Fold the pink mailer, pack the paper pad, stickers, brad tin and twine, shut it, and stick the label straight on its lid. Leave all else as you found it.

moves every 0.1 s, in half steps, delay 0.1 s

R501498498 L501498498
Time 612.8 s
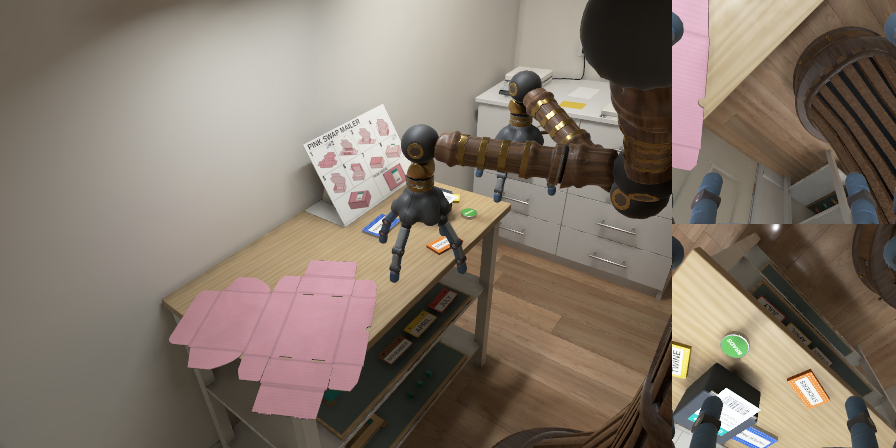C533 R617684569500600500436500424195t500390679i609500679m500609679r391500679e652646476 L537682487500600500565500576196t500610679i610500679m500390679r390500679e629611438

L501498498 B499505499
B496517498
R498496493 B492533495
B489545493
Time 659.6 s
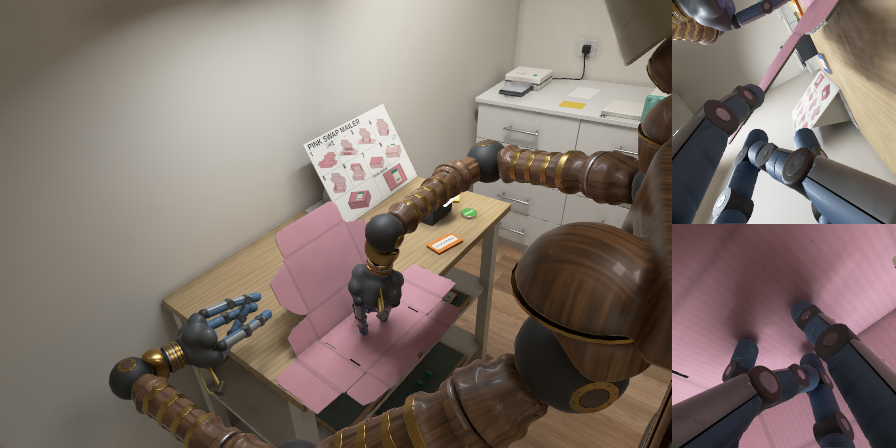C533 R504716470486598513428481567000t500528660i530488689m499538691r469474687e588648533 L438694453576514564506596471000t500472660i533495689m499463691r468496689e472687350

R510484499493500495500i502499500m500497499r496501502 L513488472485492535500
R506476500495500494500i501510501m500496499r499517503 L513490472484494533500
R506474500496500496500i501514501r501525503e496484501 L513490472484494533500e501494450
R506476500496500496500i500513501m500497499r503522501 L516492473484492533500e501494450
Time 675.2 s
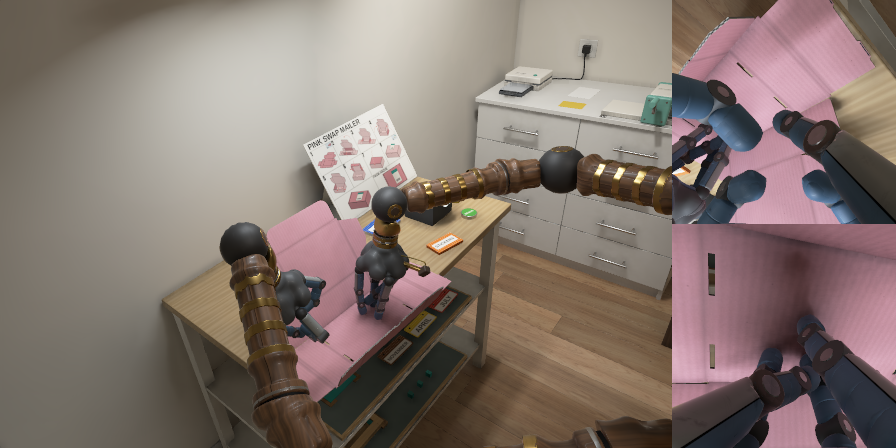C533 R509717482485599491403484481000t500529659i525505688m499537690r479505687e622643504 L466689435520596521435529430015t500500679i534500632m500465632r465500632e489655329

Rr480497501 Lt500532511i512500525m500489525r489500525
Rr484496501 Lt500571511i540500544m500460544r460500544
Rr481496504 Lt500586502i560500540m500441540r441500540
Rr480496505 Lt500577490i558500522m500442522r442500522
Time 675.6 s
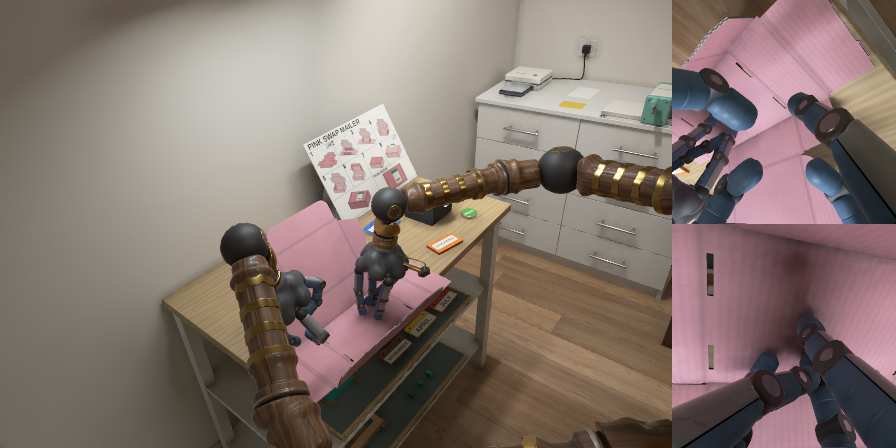C533 R509718482486599491403484480000t500529659i525505688m499537690r474504684e622643504 L466689435520596521435529430086t500548691i556500668m500443668r443500668e489655329

Ri506500501r478496507 Lt500545488
Ri507500501r478496508 Lt500521492i519500499m500480499r480500499
Rr477495508 Li510500499
Rr478495507
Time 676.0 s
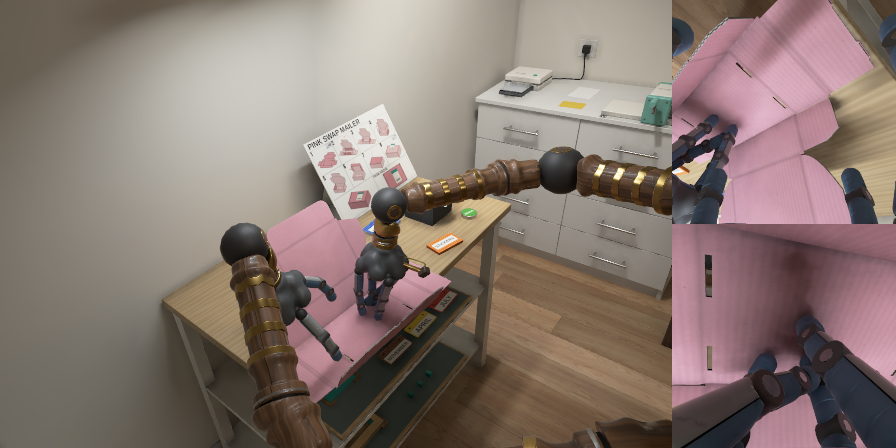C533 R509717482485599491403484480000t500529659i524505688m499537690r473504685e622643504 L466689435520596521435529430196t500609679i606500680m500393680r393500680e489655329

Rr481495505
Rr480495505
Lt500497500i498500500m500501500r501500500
Rr478495506 Lt500490500i493500500m500506500r506500500
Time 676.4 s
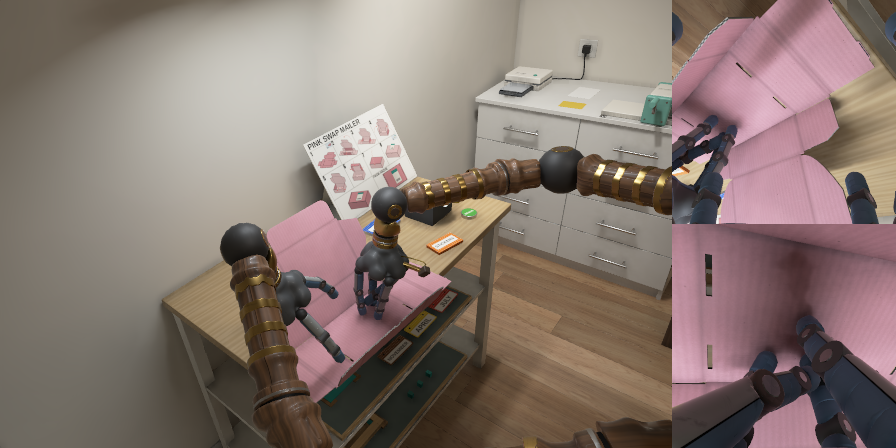C533 R509717482485599491403484480000t500529659i524505688m499537690r474504686e622643504 L466689435520596521435529430196t500610679i610500679m500391679r391500679e489655329

Lt500487500i488500500m500512500r512500500
Rr478495506 Lt500489500i489500500m500511500r511500500
Rr479495505 Lt500493500i490500499m500510499r510500499
Rr475495505 Lt500495500i490500499m500509499r509500499
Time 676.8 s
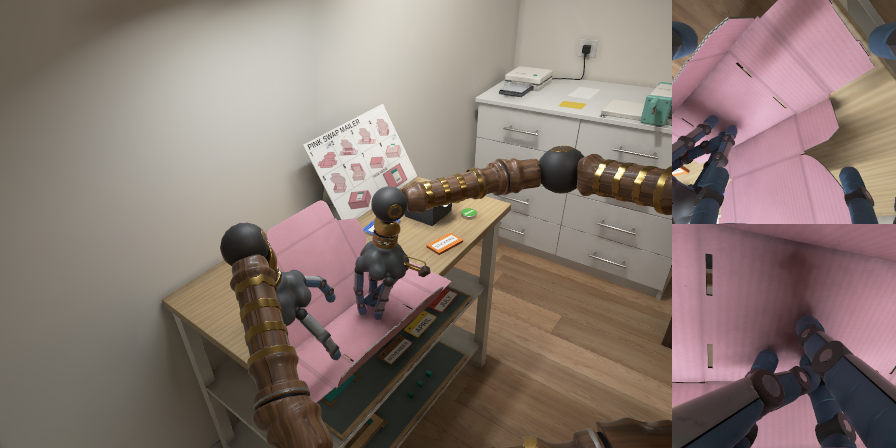C533 R509717482485599491403484480000t500529659i524505688m499537690r475504688e622643504 L466689435520596521435529430172t500595679i596500679m500404679r404500679e489655329

Rr471495505 Lt500496500i496500500m500504500r504500500
Rr469495505 Lt500497500
Lt500496501i486500501m500515501r515500501
Lt500502500i497500500m500503500r503500500
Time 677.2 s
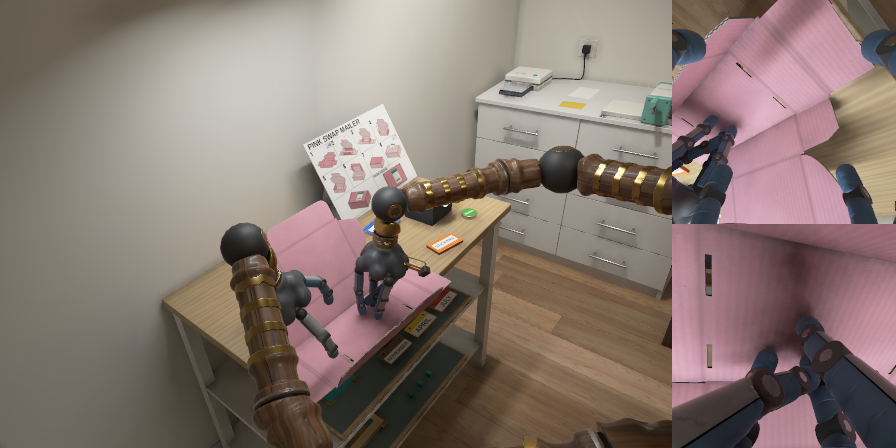C533 R509717481485599491403484480000t500529659i524505688m499537690r474503688e622643504 L466689435520596521435529430161t500591679i589500679m500411679r411500679e489655329

Rr469495504 Lt500499500i499500500m500501500r502500500
Rr468495504 Lt500499499i505500499m500494499r494500499
Rr469495504
Rr468495504
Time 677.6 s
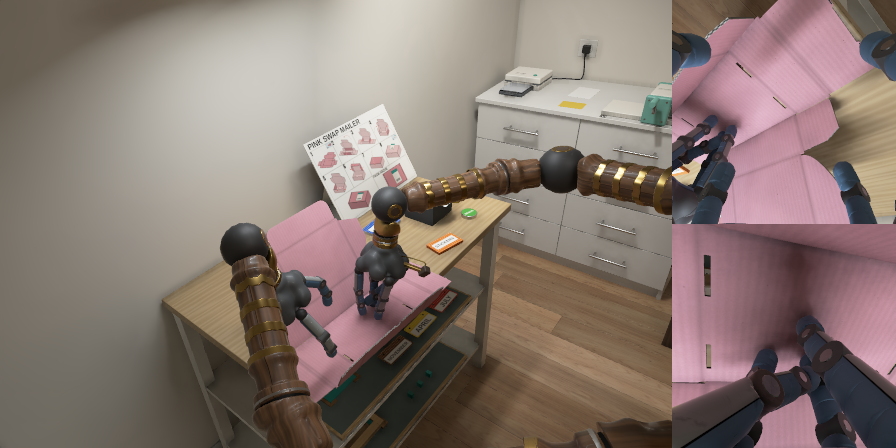C533 R509717481485599491403484480000t500529659i524505688m499537690r474503689e622643504 L466689435520596521435529430159t500589679i588500679m500411679r412500679e489655329

Rr466496504
Rr465496504
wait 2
Rr464496504
hold
Rr463496504 L501500504
hold
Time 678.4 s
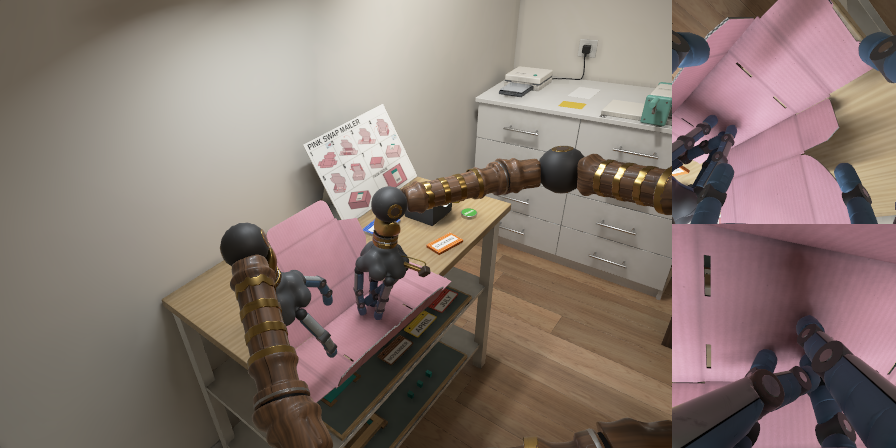C533 R509716481485599491403484480000t500529659i524505688m499537690r473503689e622643504 L466689435520596521435529430159t500589679i589500679m500411679r411500679e489655329

Rr462496504 L501500504
hold
Rr460496504
R504530502496500498500r458496504 L503512497501500499500
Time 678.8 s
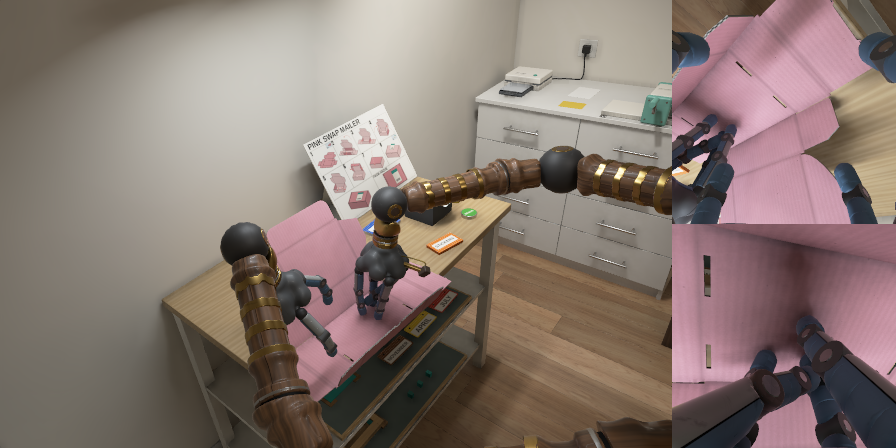C533 R509716481485599491403484480000t500529659i524505688m499537690r473503688e622643504 L466689435520596521435529430159t500589679i589500679m500411679r411500679e489655329

R504532502500502500500r457496504 L509546484507496493500
R504532499504504504500r457496503 L515578475510492491500
R504532499507506505500r456496503 L520584480512488489500e528576453
R504532502505504503500r457496502 L521572497509486492500
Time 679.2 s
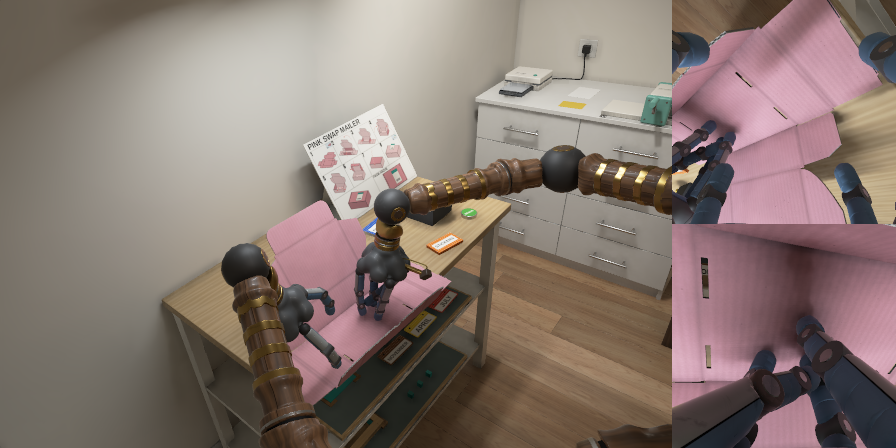C533 R509717480482598496404481481000t500529659i524505688m499537690r469503690e624643505 L468700432523593528439536429159t500589679i589500679m500411679r411500679e494668321

Rr458496501 L515544519504484496500
R504530510 L503522540500484500500
Rr465495500 L482506549
Ri508500501r470494499 L466502546500500500500
